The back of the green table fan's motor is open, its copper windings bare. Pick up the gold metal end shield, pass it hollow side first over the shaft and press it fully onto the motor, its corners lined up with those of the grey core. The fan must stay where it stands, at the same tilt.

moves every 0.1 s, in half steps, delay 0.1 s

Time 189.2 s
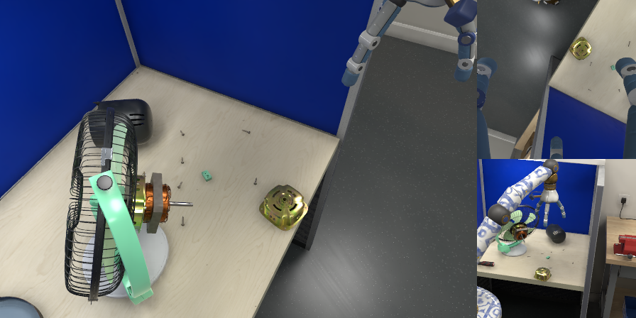C553 R549579352500600500412500547142t500418647i571541647m429541647e577559289

hold
R496516500500498500500t500506500i495497500m505497500
R487542500500492500500t500512500i490494500m510494500
R478570500500488500500t500511500i490494500m510494500
R470592501500484500500t500507500i495497500m505497500
R466604501500482500500t500507502i489494502m511494502
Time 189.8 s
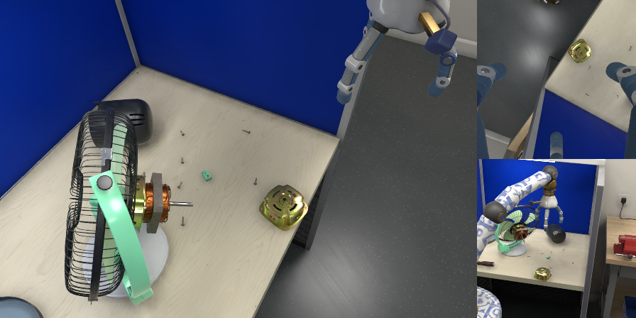C553 R545590352501600500409501542124t500430647i561535647m439535647e578555285

R464606500502482501500t500496500i499499500m501499500
R464604500501482503500t500499499i499500499m501500499
R464604500501482503500t500500498
R463606502502482501500t500513501i484491501m516491501
R462606501502482501500t500502500i501500500m499500500
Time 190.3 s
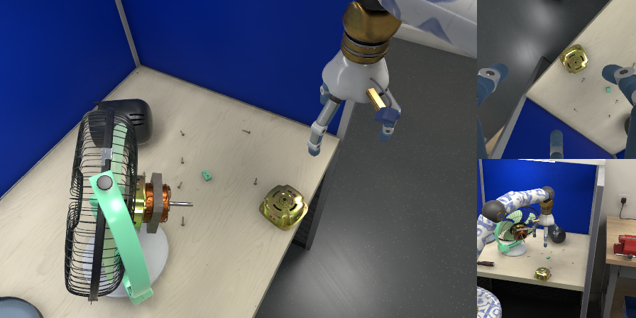C553 R536618353500600500403500526118t500432647i557533647m443533647e578554283

R462606501500482500500
R464606500500482500500
R464606500502482501500
R469606500502482501500
R470608501502482501500
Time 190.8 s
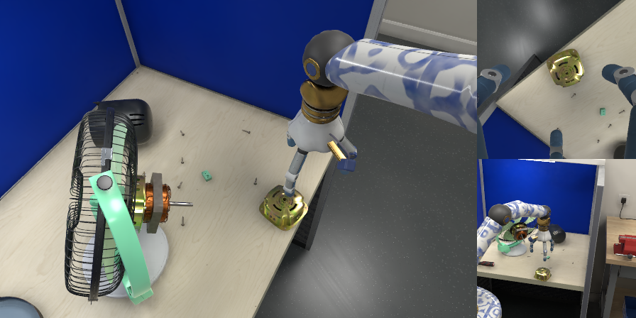C553 R526647353501600500400501509118t500433647i558533647m442533647e573560290

R473608500501484503500
R479594501501488503500
R487572500
R494544499
R498518499
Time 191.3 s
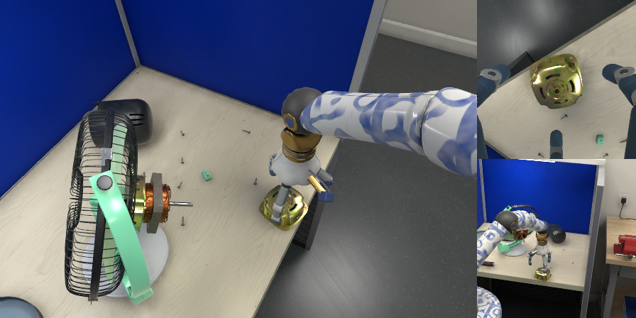C553 R521671353500600500400500499118t500433647i558533647m442533647e568571298

hold
hold
hold
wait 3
R492512512t500503500i498499500m502499500
R485530522t500505500i497498500m503498500
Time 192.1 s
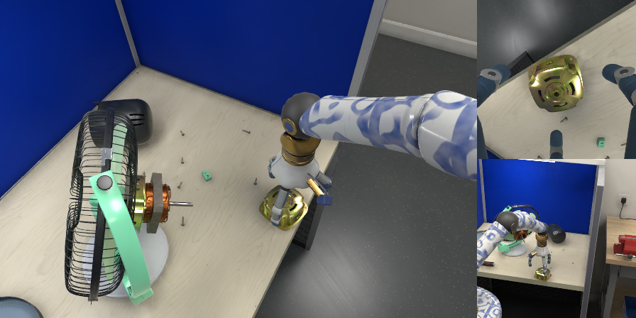C553 R520672353499600500400499499118t500433647i558533647m442533647e568571298

R487552518499498497500i497498500m503498500
R494564508t500503500i497498500m503498500
R498556504i495498500m505498500
R502540501t500513500i481489500m519489500
R500520500t500501500i499500500m501500500
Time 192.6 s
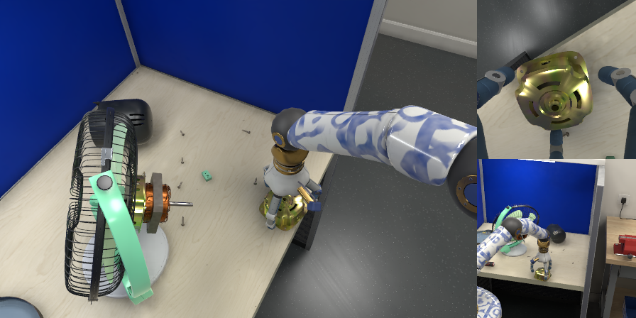C553 R518685356501600500400501498106t500439647i552530647m447530647e564581303

Rt500498500
R500500500
hold
Rt500503500i499499500m501499500
Rt500507500i497498500m503498500
hold
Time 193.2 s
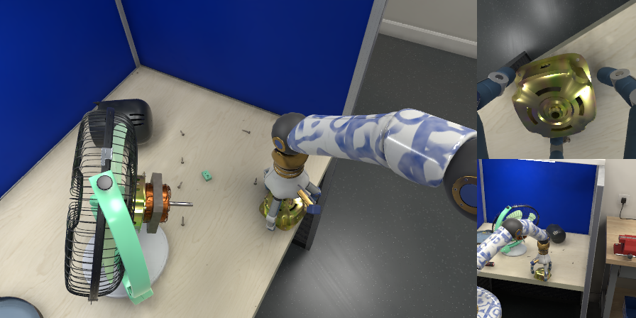C553 R518687356501600500400501498105t500440647i552530647m448530647e563582304

Ri497498500m503498500
Rt500501500i497498500m503498500
Ri497498500m503498500
Rt500501500i496498500m504498500
Rt500502500i496498500m504498500
Rt500503500i496498500m504498500
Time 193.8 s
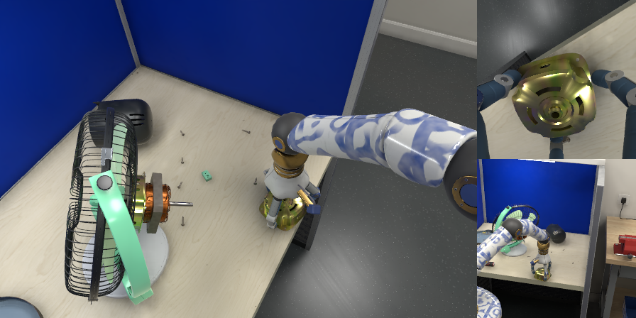C553 R518687356501600500400501498091t500446647i546527647m454527647e563582304

Rt500503500i496498500m504498500
Rt500503500i496498500m504498500
Rt500504500i496498500m500500499
Rt500500499i499499500m501500500
Rt500514498i483490496m518490496
Rt500527494i466480488m535480489
Rt500537489i456475479m545474480
R500496500499500502500
R500484500498500504500m543475480
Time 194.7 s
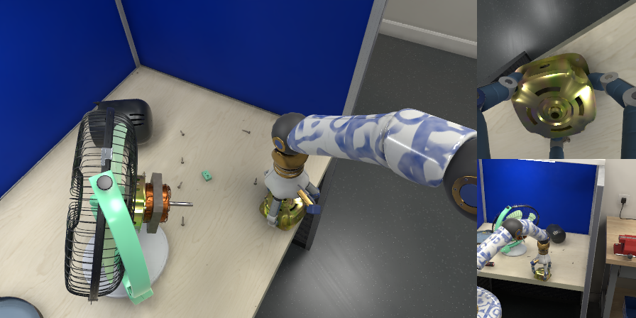C553 R518687356501600500400501498080t500451646i541523646m459524646e563582304

R500470500496502507500
R498464499488508516500
R496466498481510524500
R496470498479512530500
R496472496478512531500
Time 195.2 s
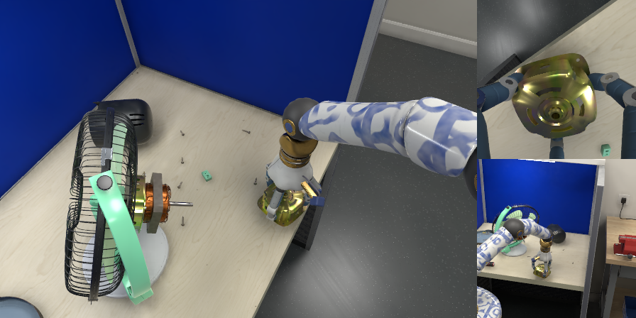C553 R517681356490599492401490503079t500452646i540524646m459524646e570580305

R492472494478512531500
R489476495479512530500
R487478491478512531500
R483482489478512531500
R481484488476512530500
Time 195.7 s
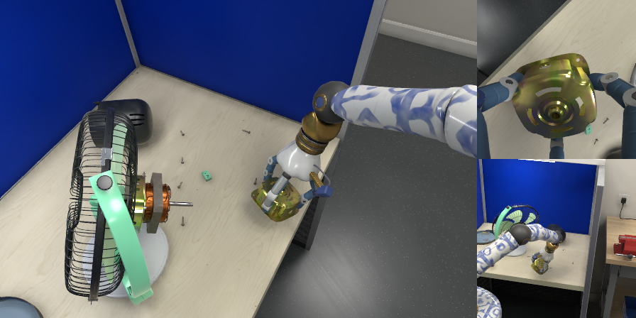C553 R514674354462589476408466518079t500452646i540524646m459524646e582583310

R479490488477512529500
R480492486478512531500
R478494485478512531500
R477498484478512531500e532536516
R477502484479512530500
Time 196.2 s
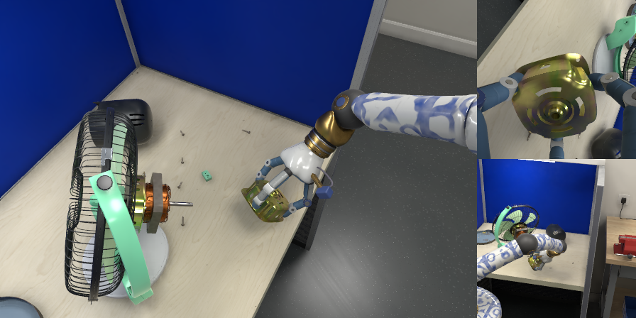C553 R508670350437570465423448536079t500452646i540524646m459524646e592590315

R477504484479512530500
R478506485479512530500
R480506486480510526500
R484506488485508522500
R490504493491506513500
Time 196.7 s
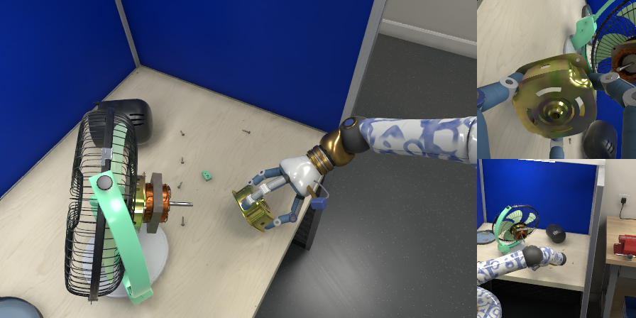C553 R501671346419544461442440555079t500452646i540524646m459524646e600602319

hold
hold
hold
R490492497496504512500
R479484494494508521500
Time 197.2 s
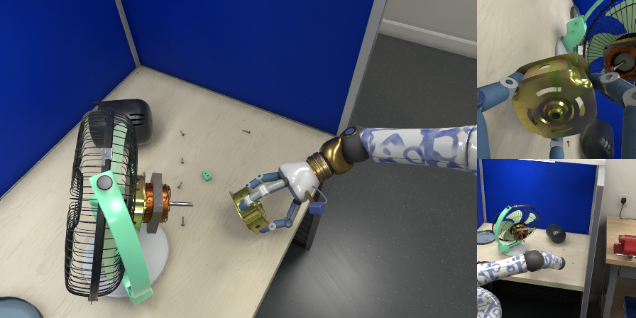C553 R500671345415537462447439558079t500452646i540524646m459524646e602605319

R470480492492510530500
R465478489491510531500
R465478489490510533500
R462478490490512533500
R461478489490512533500
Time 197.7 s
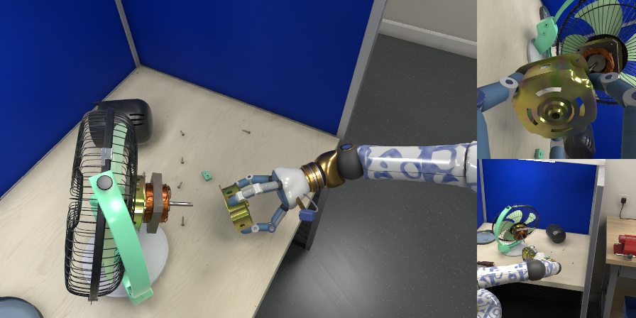C553 R492665343406512467468433567079t500452646i540524646m459524646e607617320

R459480488492512534500
R459482488492512534500
R457484488490512533500
R454486488490512533500
R454486488491510531500
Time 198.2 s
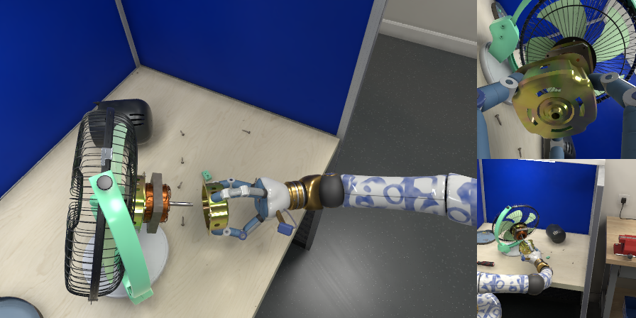C553 R481659340404481477496433574079t500452646i540524646m459524646e606636320

R456486489494508521500
R461486494
R476490495498502504500
R490494497
hold
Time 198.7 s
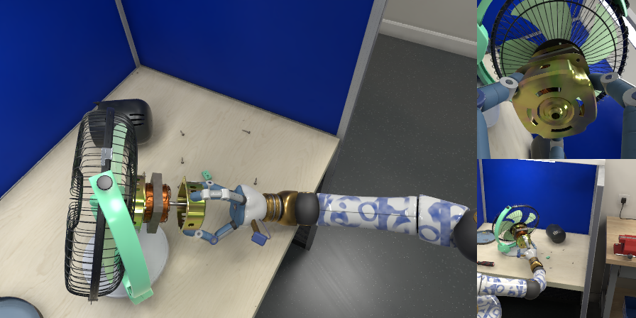C553 R470655338408465484510437577079t500452646i540524646m459524646e598648318

hold
R496496500500502500500
R488492501
R488492501499502502500
R491494500
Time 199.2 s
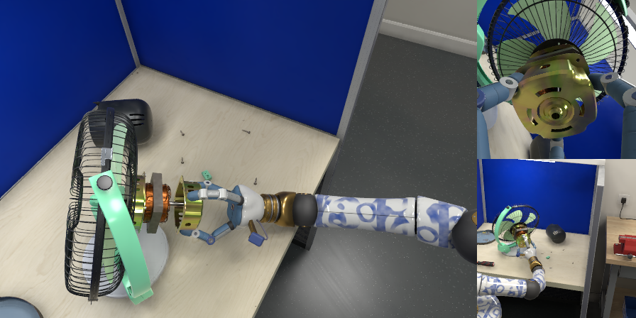C553 R469654338408465485511438577079t500452646i540524646m459524646e597648318

hold
R496498498
R496498498
hold
hold
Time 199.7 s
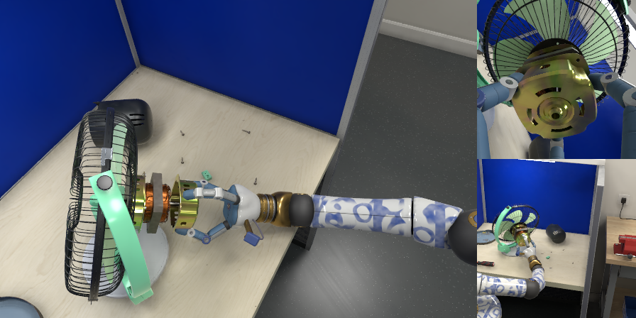C553 R467654338408464486512438578079t500452646i540524646m459524646e596648317

hold
R492496498
R481492497i456476480m543473480
R477490497503500499500
R479490496
R484492496500500500500
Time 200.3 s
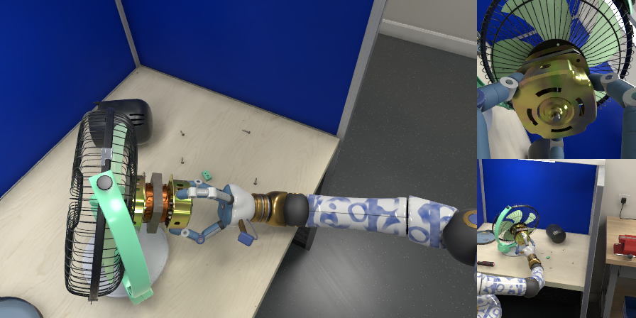C553 R464652338408464485512438577079t500452646i540524646m459524646e593648318

R487496498
R494498499
R498498499
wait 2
Rt500518497i476487494m524486494
R498498499t500501500i500500501m500500501
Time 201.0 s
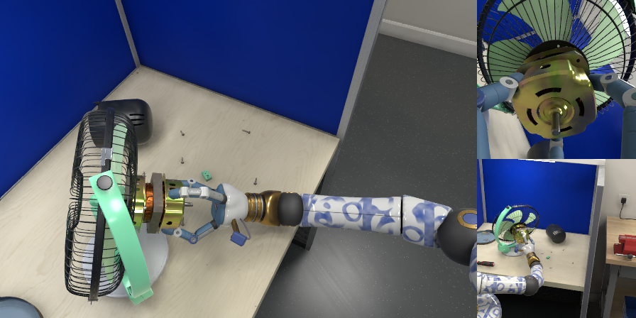C553 R462651337408464485512438577079t500452646i540524646m458524646e591648318

Rt500499500i501500500m499500500
R498498499t500499500i501500500m499500500
Rt500498500i501500500m499500500
R500500500t500498500i502501500m499501500
R502502501t500492500i509505500m494504500
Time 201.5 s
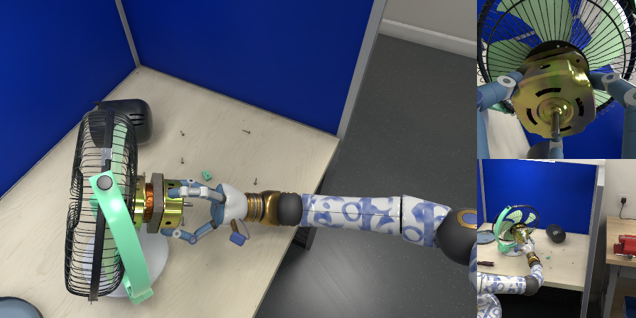C553 R461651337408464485512438577085t500449646i542525647m455525647e591647318

R506502501t500487501i513507500m489507500
R521504502502498496500t500486501i514507500m487508500
R538506505505498494500t500491500
R538504508514496485500
R530498508521492475500m499501500
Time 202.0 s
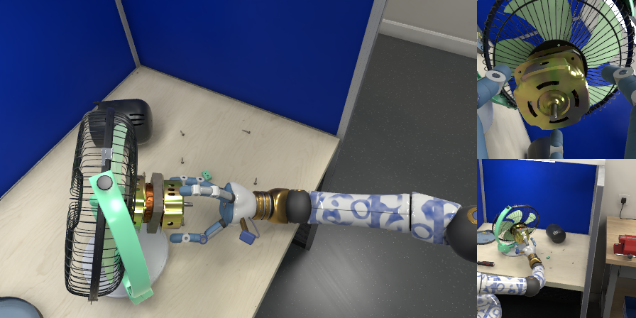C553 R467653338407468484509435576117t500433647i557533647m442533647e595646318

R523490507524490470500
R521486506522488469500
R518482504522488469500
R513478504524490470500
R510474503524490470500
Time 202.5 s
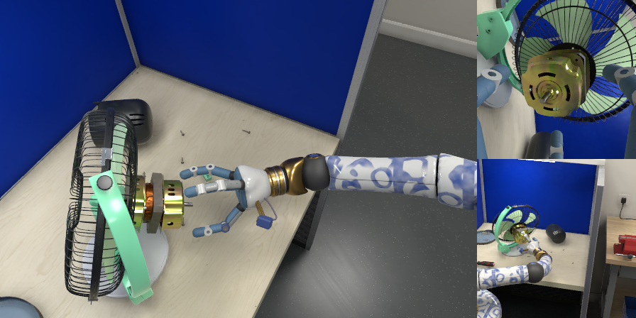C553 R472651339404498471484422560118t500433646i558533647m442534647e599624321

R505472503524490470500
R501470503524490470500
R497470501524490470500
R496472500524490470500
R492472498524490470500
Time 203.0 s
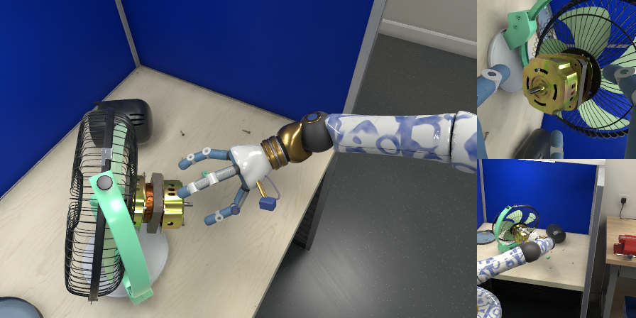C553 R473645340411531466457419539118t500433646i558533647m442534647e593599318

R490472497524490470500
R489474499522490469500
R487474498522490469500
R486476497524490470500
R486476497524490470500
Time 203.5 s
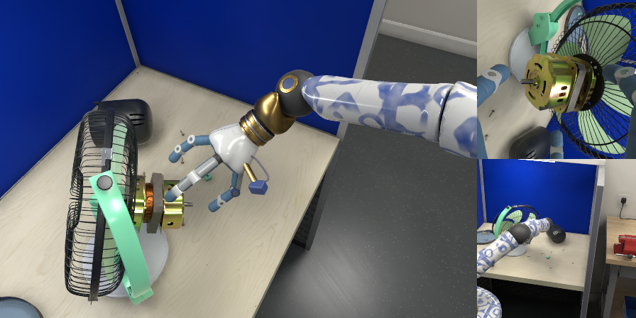C553 R471639339427560469433428518118t500433646i558533647m442534647e579582309

R484476496524490470500
R482478496525490468500
R480480495525490468500
R479482494524490470500
R479486494523492471500
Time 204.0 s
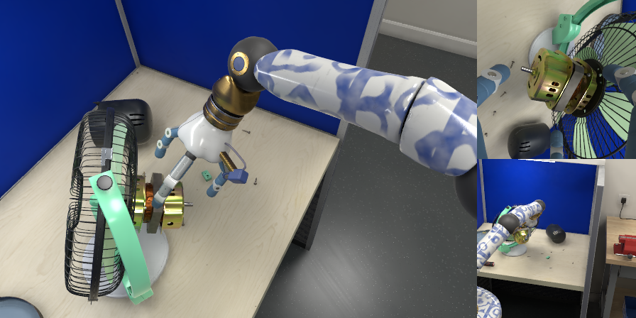C553 R467634339449584479415448496118t500433646i558533647m442534647e563577300

R480490495521492475500
R484492496517494479500
R492496498508496488500
hold
R502502501501500498500
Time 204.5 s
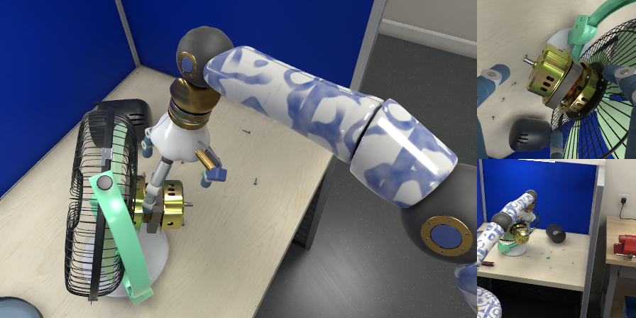C553 R464632338466593489408464485118t500433646i558533647m442534647e549581294

R500500500
hold
R500502500
R496514498
R490528497
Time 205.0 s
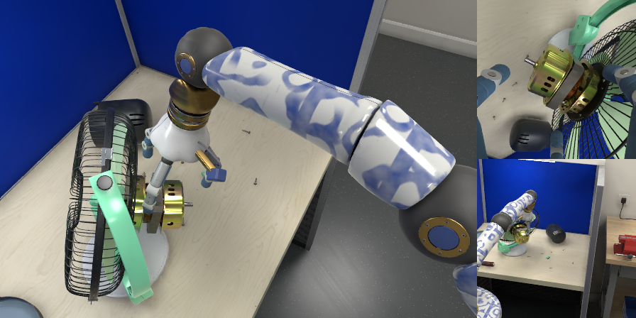C553 R464633338466593490408465485118t500433646i558533647m442534647e548582294

R486542497
R484550496500502500500
R485546495
R488532496
R495516497
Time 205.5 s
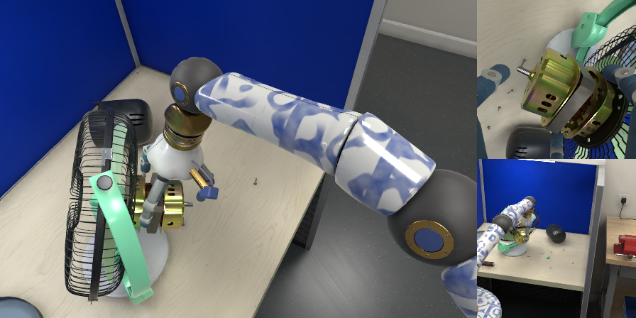C553 R460644337466594490407465486118t500433646i558533647m442534647e547585295

hold
hold
hold
Rt500512500i491495500m508495500
Rt500532500i479488501m521488501
Rt500522504i479488501m521488501
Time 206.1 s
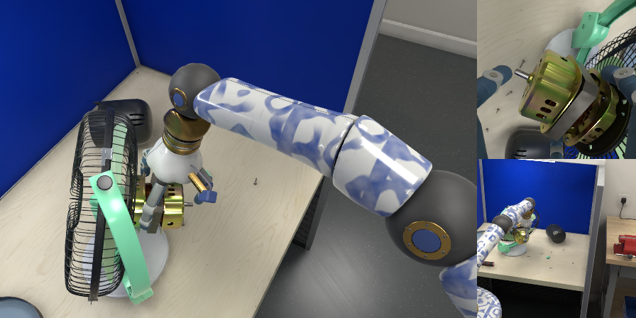C553 R460645337466593490407465486108t500439647i554531647m446531647e546585295

Rt500521502i482490500m518489500
Rt500519501i480488498m520487498
Rt500523498i480487497m520487497
Rt500526496m518486497
Rt500525495i485486497m516485497
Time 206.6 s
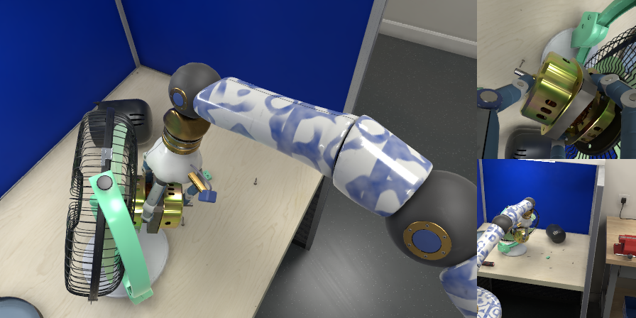C553 R460645337466593490407465486075t500462651i540527648m459527648e546585295

Ri486485497m515484497
Ri487484497m514483497
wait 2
Rt500484498i515509499m484509499
Rt500468498i521512497m479512497
Rt500468498i521512497m479512497
Rt500469494i520513495m480513494
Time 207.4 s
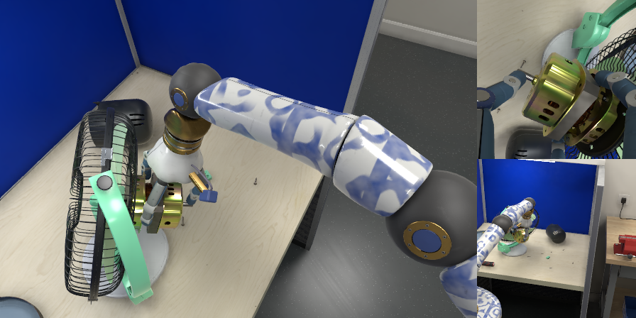C553 R460645337466594490407465486107t500443651i553533648m445535648e546585295

Rt500481494i512510497m492506498
Rt500496497i501499500m502497501
Rt500506500i494493502m508492502
Rt500510501i492491502m507492502
Rt500507501i495494501
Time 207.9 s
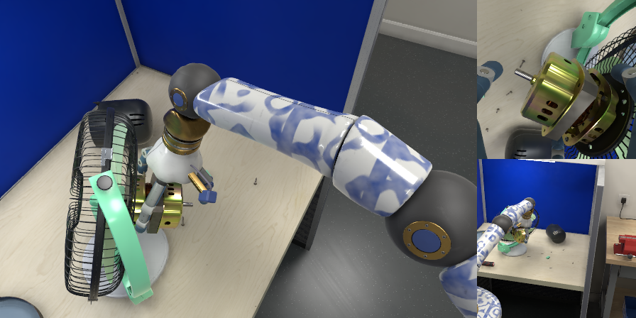C553 R460645337466593490407465486129t500427646i562538646m439537646e546585295

hold
Rt500502500m501499500
hold
R502496501t500496500i504502500m496502500
R508482502t500490500i509505500m491505500
R516462504t500487500i512506500m488507500
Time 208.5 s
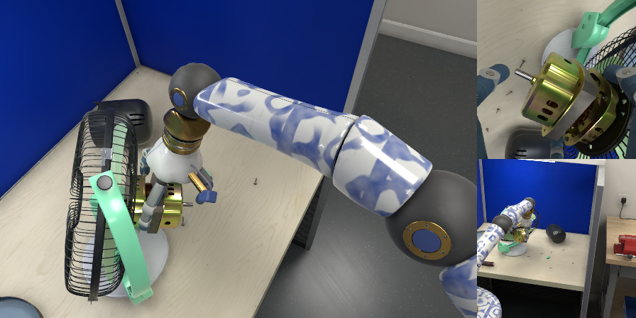C553 R460645337466593490407465486121t500431646i559535646m441534647e546585295

R530440508t500492500
R542426510t500495500m496502500
R555426511
R564434511
R564454511
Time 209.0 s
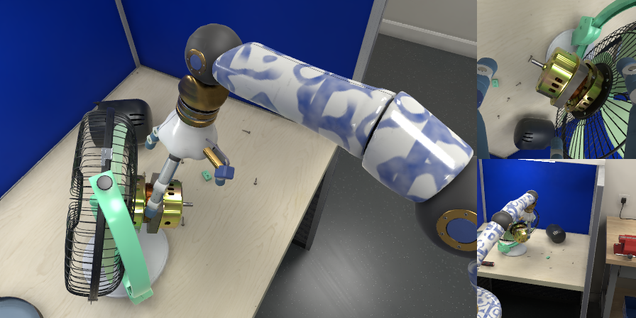C553 R468630339466593490408465486142t500418647i571541646m429541647e553577294

R553472511
R530488506
R511496501
hold
hold
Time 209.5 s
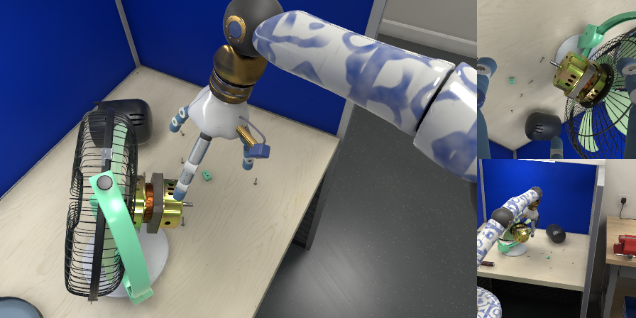C553 R479623342466593490407465486142t500418647i571541646m429541647e561570293

hold
hold
hold
hold
hold
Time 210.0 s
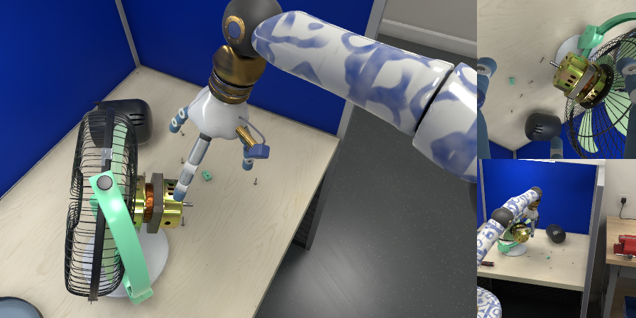C553 R479623341466594490407465486142t500418647i571541646m429541647e561570293

hold
hold
hold
hold
hold
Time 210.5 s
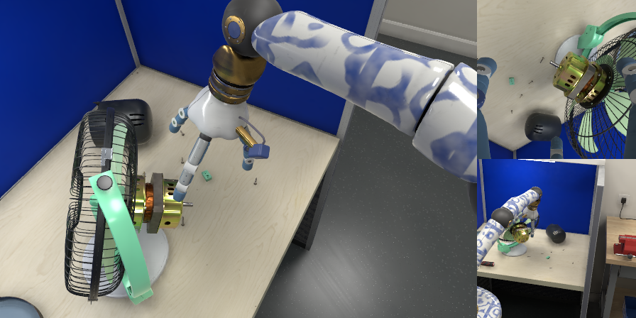C553 R479623341466594490407465486142t500418647i571541646m429541647e561570293

done
